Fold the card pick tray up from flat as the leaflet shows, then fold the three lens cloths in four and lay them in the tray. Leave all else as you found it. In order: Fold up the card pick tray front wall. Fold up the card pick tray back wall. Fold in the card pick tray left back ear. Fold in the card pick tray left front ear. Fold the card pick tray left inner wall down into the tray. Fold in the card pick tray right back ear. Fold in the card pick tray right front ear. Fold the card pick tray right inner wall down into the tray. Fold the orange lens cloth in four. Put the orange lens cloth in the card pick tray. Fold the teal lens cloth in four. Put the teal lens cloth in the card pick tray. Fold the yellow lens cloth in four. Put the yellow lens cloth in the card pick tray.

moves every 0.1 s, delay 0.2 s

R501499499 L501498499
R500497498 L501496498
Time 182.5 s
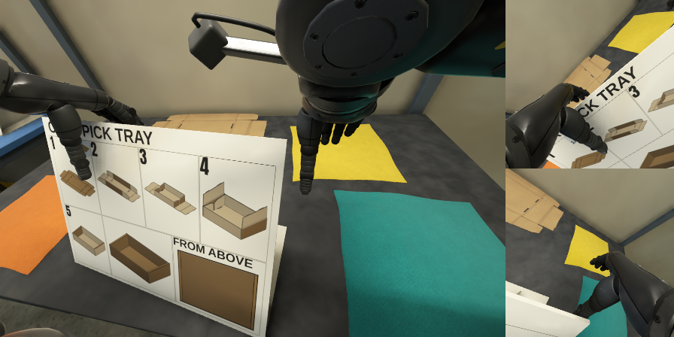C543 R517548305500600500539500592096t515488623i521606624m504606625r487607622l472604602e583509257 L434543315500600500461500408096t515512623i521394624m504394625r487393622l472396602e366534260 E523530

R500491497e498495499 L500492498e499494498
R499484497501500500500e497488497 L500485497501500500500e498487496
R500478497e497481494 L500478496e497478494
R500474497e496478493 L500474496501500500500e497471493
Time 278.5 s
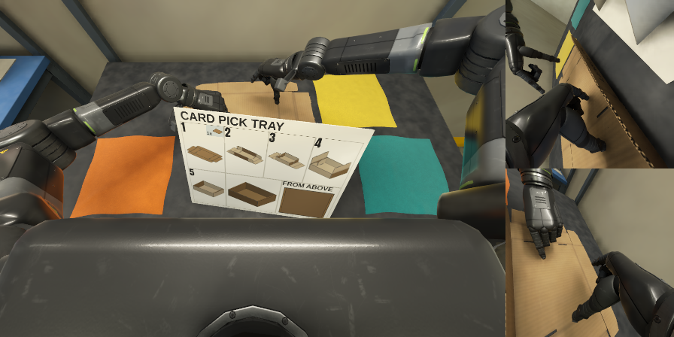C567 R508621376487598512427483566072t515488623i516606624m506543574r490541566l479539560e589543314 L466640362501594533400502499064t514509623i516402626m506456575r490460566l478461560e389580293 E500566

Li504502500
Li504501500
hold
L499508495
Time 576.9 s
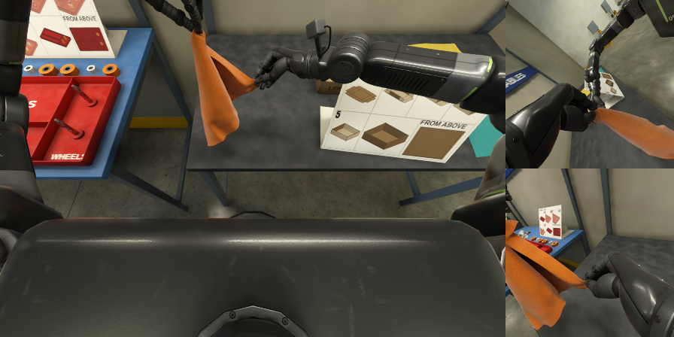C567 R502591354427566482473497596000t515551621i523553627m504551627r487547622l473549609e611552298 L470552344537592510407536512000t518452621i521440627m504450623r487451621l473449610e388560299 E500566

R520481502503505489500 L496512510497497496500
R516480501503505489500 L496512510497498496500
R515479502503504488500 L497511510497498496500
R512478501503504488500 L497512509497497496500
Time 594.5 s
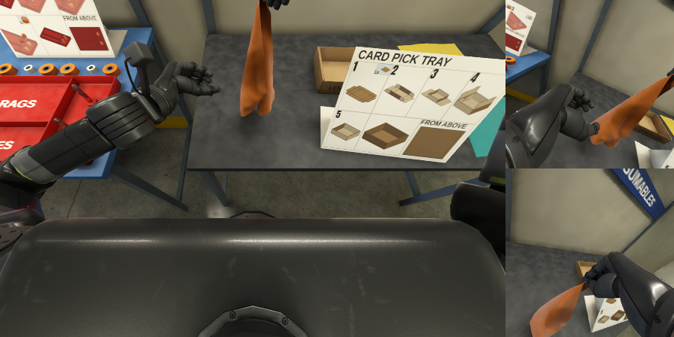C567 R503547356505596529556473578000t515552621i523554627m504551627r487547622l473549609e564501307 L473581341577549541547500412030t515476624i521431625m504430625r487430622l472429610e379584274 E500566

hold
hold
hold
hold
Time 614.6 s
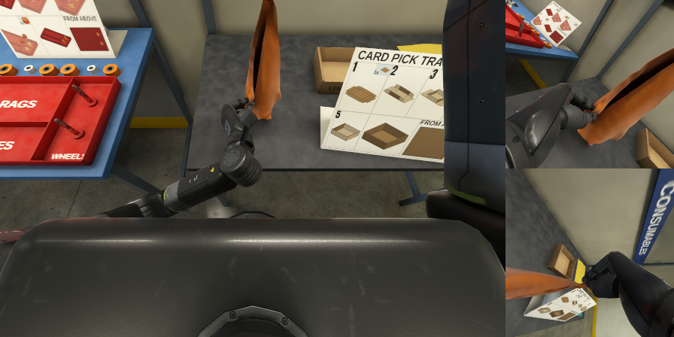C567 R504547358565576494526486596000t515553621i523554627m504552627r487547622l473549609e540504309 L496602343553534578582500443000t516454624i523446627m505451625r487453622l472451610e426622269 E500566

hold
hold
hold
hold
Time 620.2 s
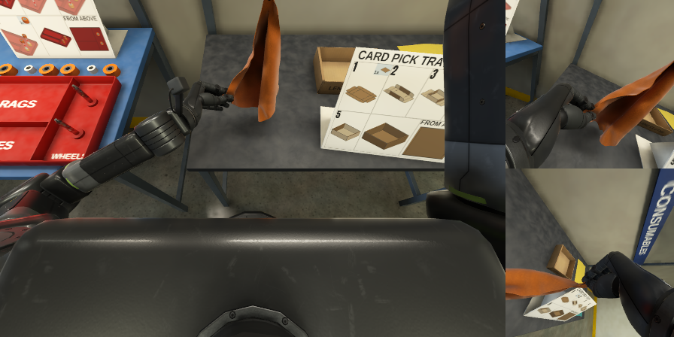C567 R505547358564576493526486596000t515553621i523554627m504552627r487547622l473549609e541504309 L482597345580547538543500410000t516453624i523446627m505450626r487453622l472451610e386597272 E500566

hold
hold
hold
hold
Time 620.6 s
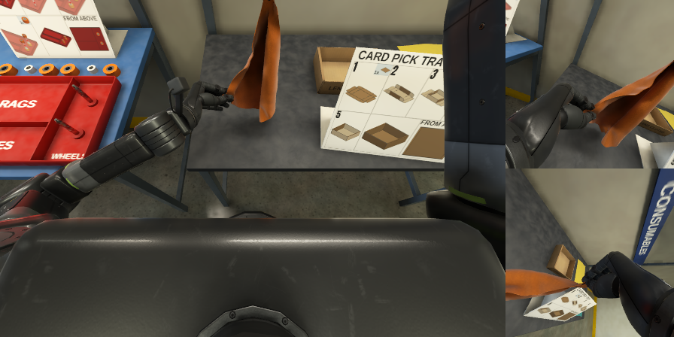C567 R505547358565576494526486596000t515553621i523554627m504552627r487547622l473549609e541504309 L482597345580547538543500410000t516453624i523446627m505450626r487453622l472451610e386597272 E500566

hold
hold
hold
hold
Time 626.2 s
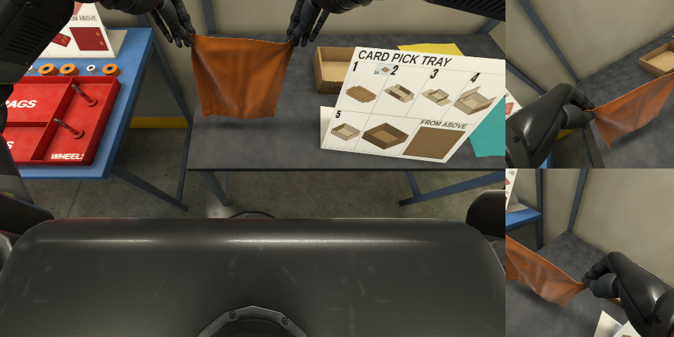C567 R521568359474596506493492599000t515553621i523553627m504550626r487547622l473549609e608528299 L462568358526596507493509401000t516452623i523445627m505450626r487453622l472451610e383555296 E500566

hold
hold
hold
hold
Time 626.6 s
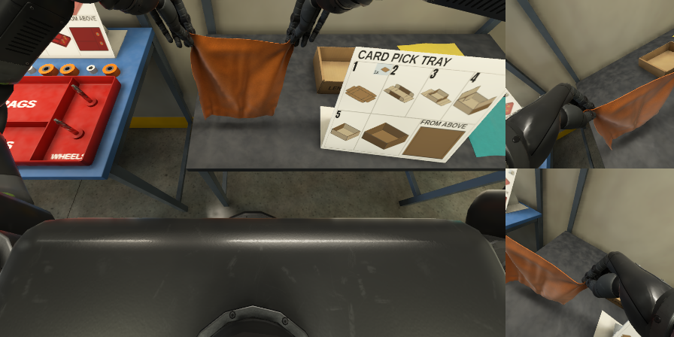C567 R521568359474596506493492599000t515553621i523553627m504550626r487547622l473549609e608528299 L462568358526596507493509401000t517452623i523445627m505450626r487453622l472451610e383555296 E500566

hold
hold
hold
hold
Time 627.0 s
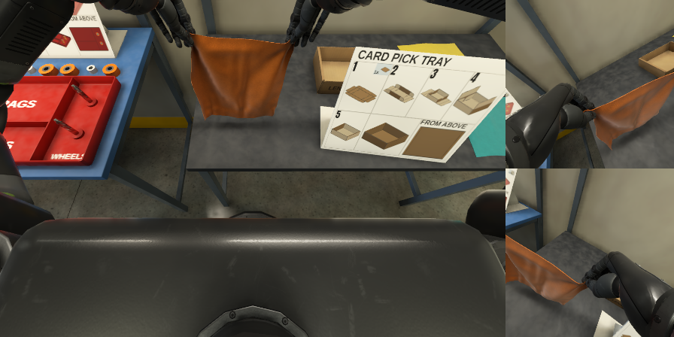C567 R521568359474596506493492599000t515553621i523553627m504550626r487547622l473549609e608528299 L462568358526596507493509401000t517452623i523445627m505450626r487453622l472451610e383555296 E500566

hold
hold
hold
hold
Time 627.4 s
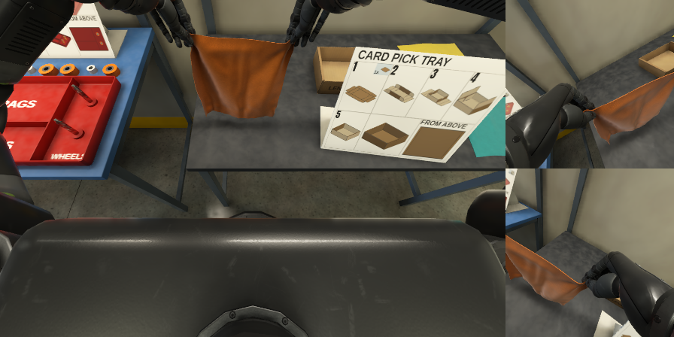C567 R521568359474596506493492599000t515553621i523553627m504550626r487547622l473549609e608528299 L462568358526596507493509401000t517452623i523445627m505450626r487453622l472451610e383555296 E500566

hold
hold
hold
hold
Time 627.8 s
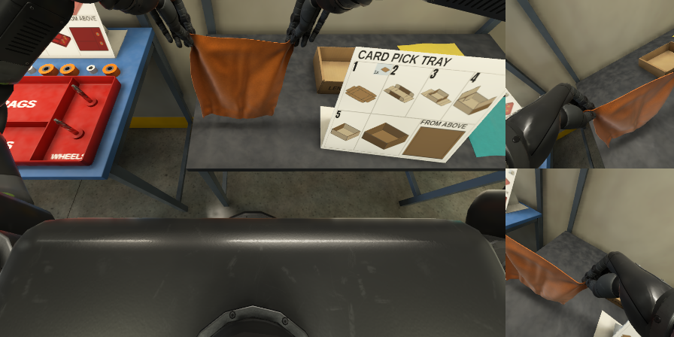C567 R521568359474596506493492599000t515553621i523553627m504550626r487547622l473549609e608528299 L462568358526596507493509401000t517452623i523445627m505450626r487453622l472451610e383555296 E500566

hold
hold
hold
hold
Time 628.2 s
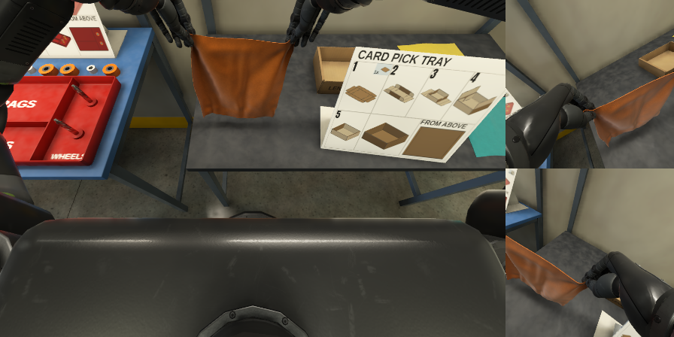C567 R521568359474596506493492599000t515553621i523553627m504550626r487547622l473549609e608528299 L462568358526596507493509401000t517452623i523445627m505450626r487453622l472451610e383555296 E500566

hold
hold
hold
hold
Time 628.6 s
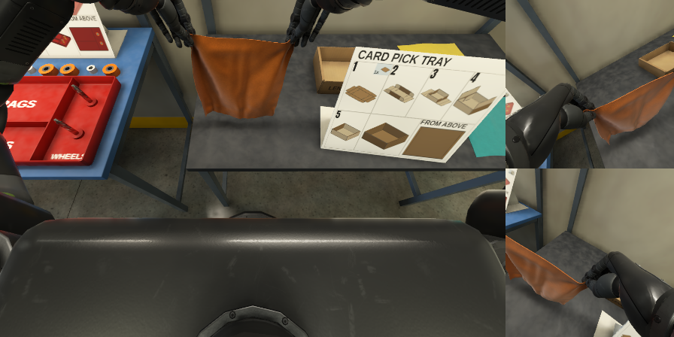C567 R521568359474596506493492599000t515553621i523553627m504550626r487547622l473549609e608528299 L462568358526596507493509401000t517452623i523445627m505450626r487453622l472451610e383555296 E500566

hold
hold
hold
hold
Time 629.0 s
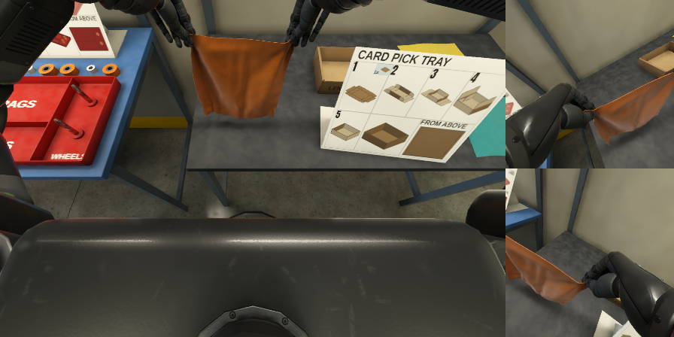C567 R521568359474596506493492599000t515553621i523553627m504550626r487547622l473549609e608528299 L462568358526596507493509401000t517452623i523445627m505450626r487453622l472451610e383555296 E500566

hold
hold
hold
hold
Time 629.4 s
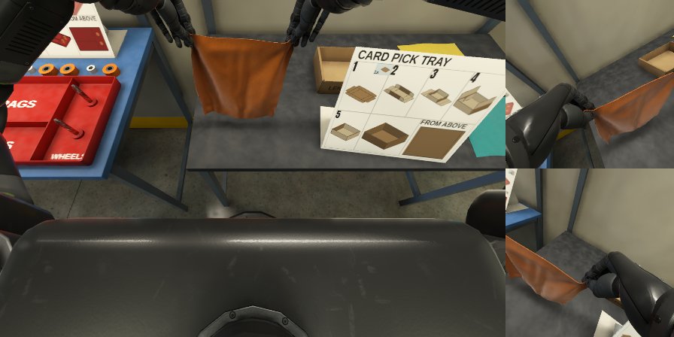C567 R521568359474596506493492599000t515553621i523553627m504550626r487547622l473549609e608528299 L462568358526596507493509401000t517452623i523445627m505450626r487453622l472451610e383555296 E500566

hold
hold
hold
R500498480500500496500 L498501480499500505500
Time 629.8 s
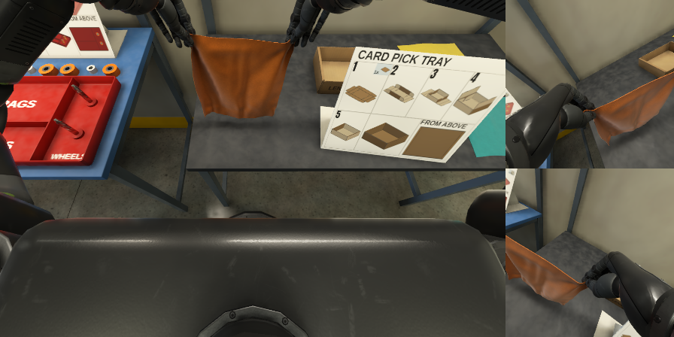C567 R521568359474596506493492599000t515553621i523553627m504550626r487547622l473549609e608528299 L462568358526596507493509401000t517452623i523445627m505450626r487453622l472451610e383555296 E500566

R500498461500500491500 L496504461498499510500
R499498447499500488500 L494507447498499512500
R499500447499501489500 L493509446498499511500
R499504453498501493500 L495511453e490495489
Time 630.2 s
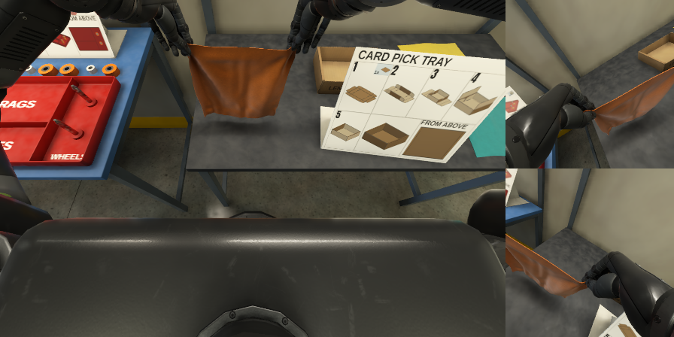C567 R521568349481598506492492599000t515553621i523553627m504550626r487547622l473549609e609527297 L460569349518598506493507400000t517452623i523445627m505450626r487453622l472451610e382554294 E500566

R500508462 L497511462
R501512474499500499500 L499512474
R502514487e501503500 L499514486
R502517501e500505502 L499516501
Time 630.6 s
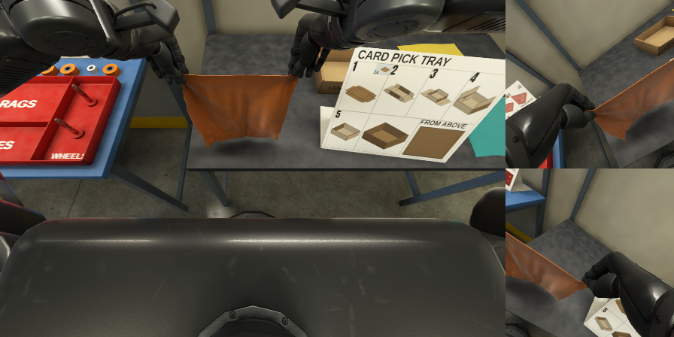C567 R521570333489599505493494600000t515553621i523553627m504550627r487547622l473549609e608523298 L459573333511599505493506400000t517452623i523445627m505450626r487453622l472451610e379553291 E500566

R502518513 L499517513
R501519522 L499519522
R502520528 L499520527
R501522530 L499522530
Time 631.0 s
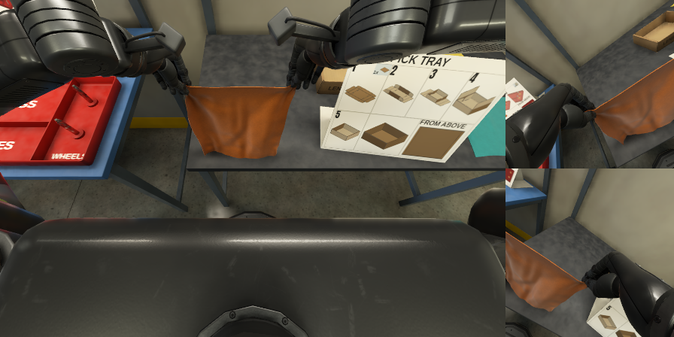C567 R521576334489599505493494600000t515553621i523553627m504550627r487547622l473549609e608525298 L459580334511599504493505400000t517452623i523445627m505450626r487453622l472451610e377556289 E500566

R502525531 L499524531
R502527532 L499527531
R502528532e492514509 L499528531
R502529532 L499529531
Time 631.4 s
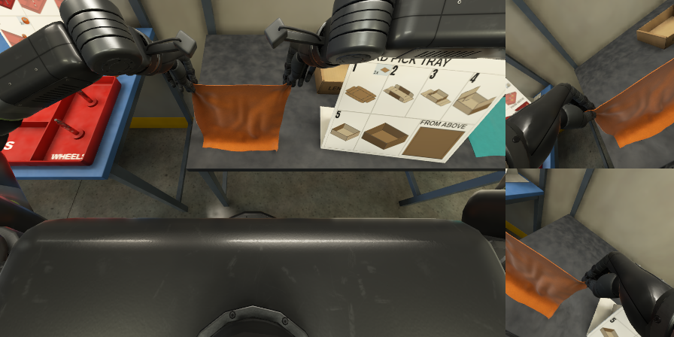C567 R521585345489599504493495600000t515553621i523553627m504550627r487547622l473549609e606531301 L459589345511599504493504400000t517452623i523445627m505450626r487453622l472451610e379560290 E500566

R502529532 L499529532
R502529531 L499529531
R502529532 L499529531
R502530531 L499529531e511510508
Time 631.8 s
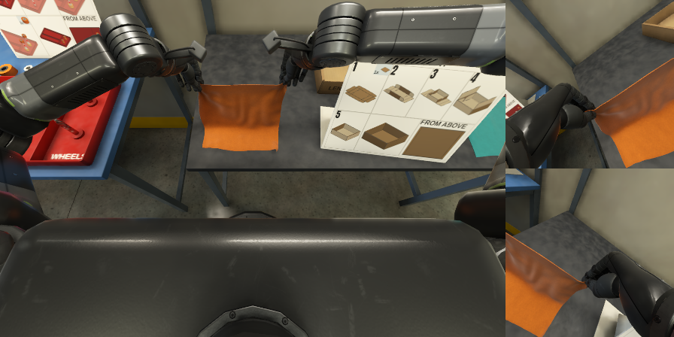C567 R521596357489599504492495600000t515553621i523553627m504550627r487547622l473549609e604536305 L459600357511599503493504400000t517452623i523445627m505450626r487453622l472451610e382566292 E500566

R502529530 L499528530e512509508
R502524526 L498523526e511509507
R502518522 L498519521e510507506
R502510513 L499511512
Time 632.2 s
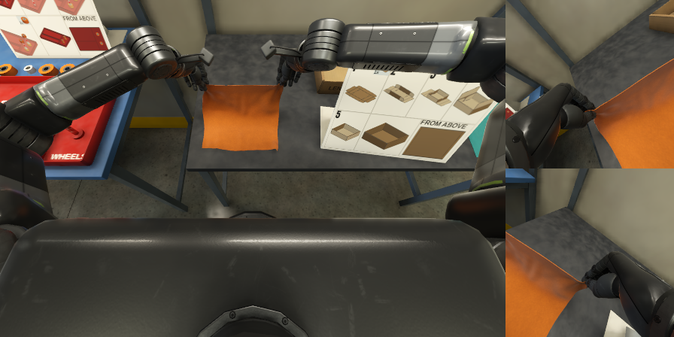C567 R521607368489599504492495600000t515553621i523553627m504550627r487547622l473549609e599543308 L459611368511599503493504400000t517452623i523445627m505450626r487453622l472451610e387570295 E500566

L499503505
hold
R502500500
hold
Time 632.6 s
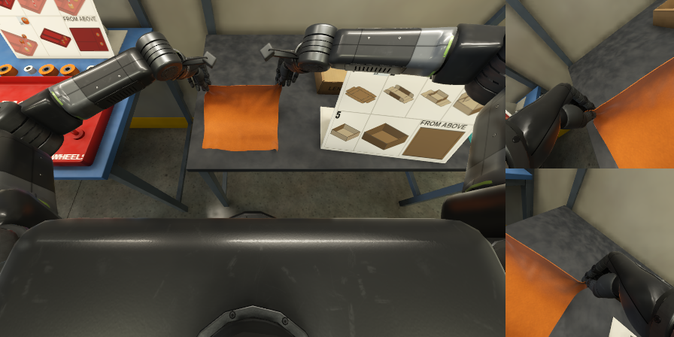C567 R521611373489599504492495600000t515553621i523553627m504550627r487547622l473549609e597546310 L459615372511599504493505400000t517452623i523445627m505450626r487453622l472451610e389572297 E500566

R502500494502501499500 L498499494503499501500
R501499479507503499500 L498499481507497501500
R500501463511504499500e511507493 L498500468512496501500
R499504455514503500500e512512492 L499503460514497500500
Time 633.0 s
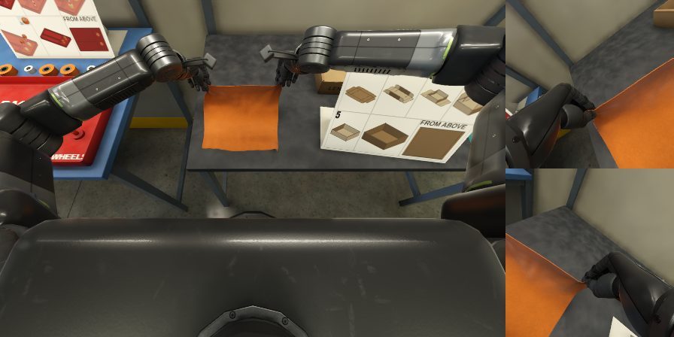C567 R521611372489599506493493600000t515553621i523553627m504550627r487547622l473549609e597546310 L459615371511599506494507400000t517452623i523445627m505450626r487453622l472451610e389572296 E500566

R500510453514501500500e511518492 L498507459514498499500
R500516453514500500500e508525493 L498513460514499499500
R500522455514500500500e504532494 L498518462514500500500
R500527458514500500500e499537495 L498522464514500500500
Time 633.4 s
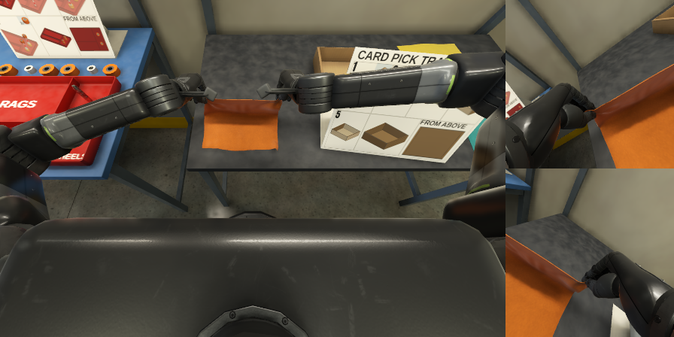C567 R520613356489596524496475597000t515553621i523553627m504550627r487547622l473549609e602550307 L458616358511596524497524403000t517452623i523445627m505450626r487453622l472451610e382576288 E500566

R500531462514500501500e495539495 L498524467514500500500
R500533467514500501500 L498526472514500499500
R500533473514500500500 L498526477515500500500
R500531479514500500500 L498525483515500500500
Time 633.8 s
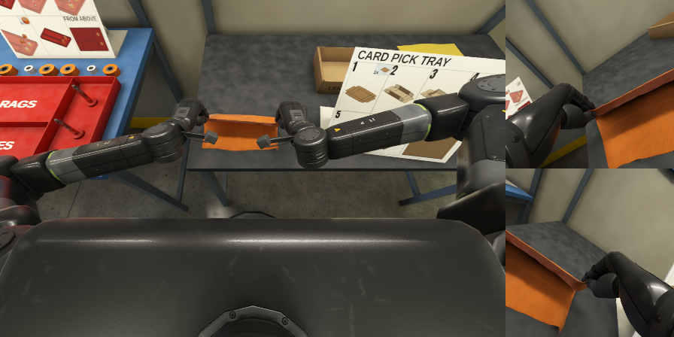C567 R520623342488590542497458591000t515553621i523553627m504550626r487547622l473549609e602563305 L458624346511590541497542409000t517452623i523445627m505450626r487453622l472451610e378583276 E500566

R500524485512500500500e489528496 L499520488512500500500
L499511494507500500500
L499504498
R501501501
